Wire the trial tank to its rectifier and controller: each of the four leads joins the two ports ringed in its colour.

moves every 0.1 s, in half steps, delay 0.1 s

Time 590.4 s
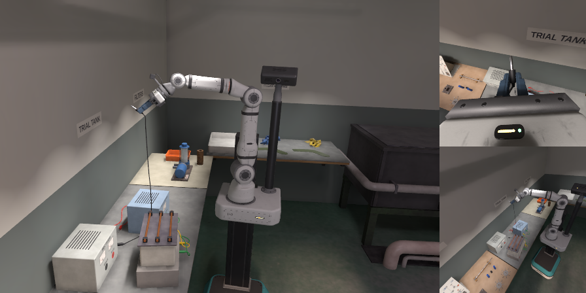C518 R410586633425562477471500596014e544567663

R500514500e500514500
R500524500e500528500
R500534500e500538500
R500540500e500540500
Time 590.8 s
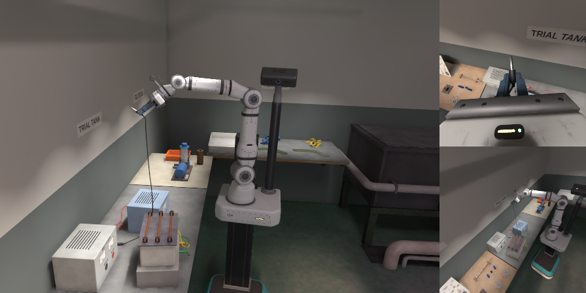C518 R410590633425562477471500596014e544572663

R500548500e502542501
R500554500e503544500
R500550500e502544501
R500544500e500544500
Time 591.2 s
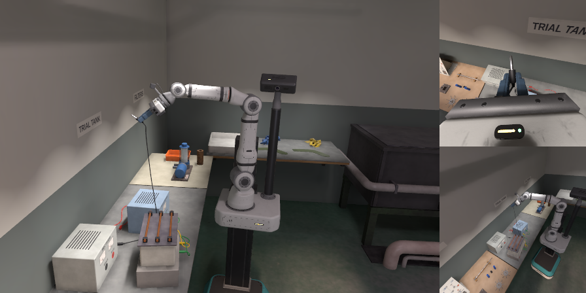C518 R410601633425562477471500596014e545580663

R500540500e500544500
R500544500e500544500
R500546500e500544500
R500544500e500544500
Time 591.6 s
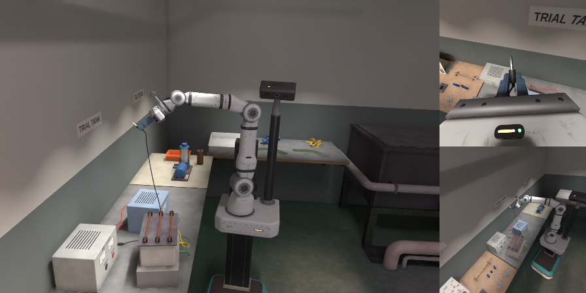C518 R410610633425562477471500596014e545589663

R500542500e500544500
R500542500e500544500
R500542500e500544500
R500544500e500544500
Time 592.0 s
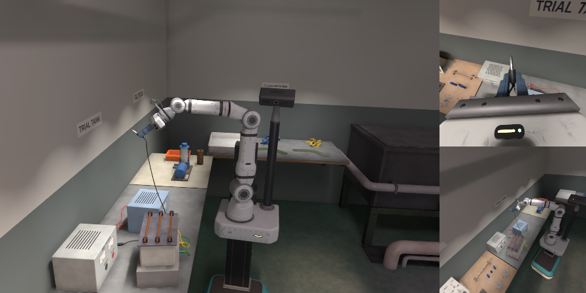C518 R410619633425562477471500596014e545598663

R500542500e500544500
R500544500e500544500
R500542500e500544500
R500544500e500544500
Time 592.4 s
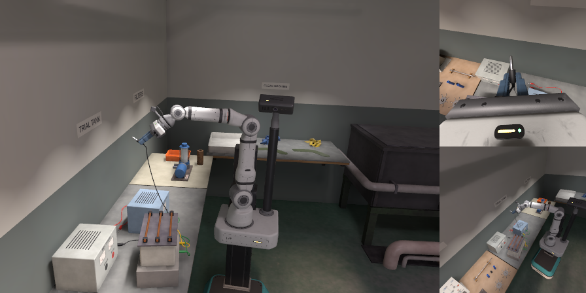C518 R410628633425562477471500596014e545607663

R500544500e502544501
R500542500e500544500
R500544500e502544501
R500542500e500544500
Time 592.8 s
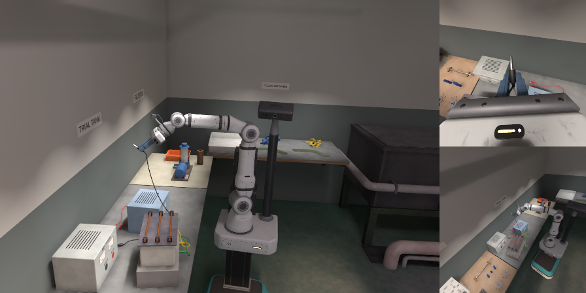C518 R410637633425562477471500596014e545616663

R500544500e500544500
R500542500e500544500
R500544500e500544500
R500544500e500544500
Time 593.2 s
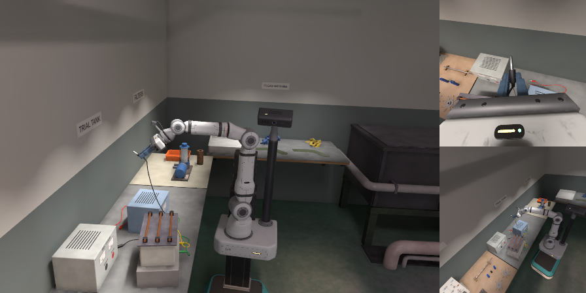C518 R410644633425562477471500596014e545625663

R500542500e500544500
R500534500e500544500
R500524500e498538499
R500516500e500524500
